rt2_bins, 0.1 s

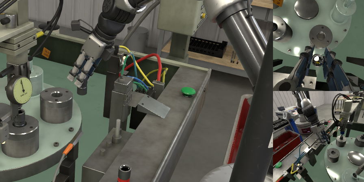R 647 206 150, 32 29 -90, 67 -75 0, 30. Camera -379 555 670, 78 -42 -46, -42 -90 11

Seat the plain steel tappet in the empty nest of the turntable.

0 137 134 127 128 128 128 254
